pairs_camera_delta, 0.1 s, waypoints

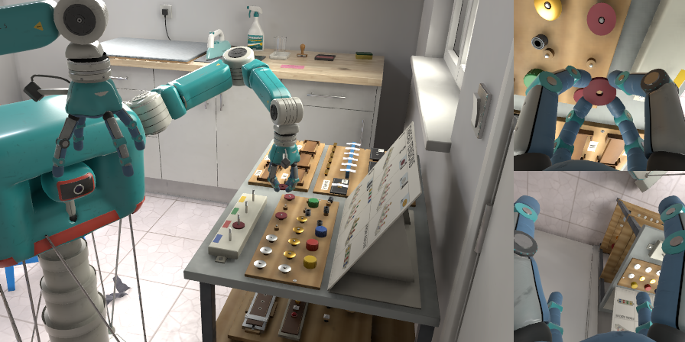R -249 -24 737, -2 91 42, 67 -31 68, 126, tips 0 -73 123, 72 0 123, 0 72 123, -72 0 123. L 71 40 1262, -2 91 42, -72 28 -63, 27, tips 0 21 122, 20 0 123, 0 -20 122, -20 0 123. Base. Camera 1450, 2 -91 -42

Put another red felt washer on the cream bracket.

R: position x=+0 y=+0 z=+0 rotation rx=+0.0 ry=+0.0 rz=-0.1 | L: position x=-18 y=-14 z=-3 rotation rx=+0.2 ry=-0.2 rz=+0.7 grip=-14 thumb thumb_x=+0 thumb_y=-3 thumb_z=-1 index index_x=-6 index_y=+0 index_z=-2 middle middle_x=+0 middle_y=+5 middle_z=-2 ring ring_x=+6 ring_y=+0 ring_z=-2 | base forward=-1 left=+0 turn_left=+0.0
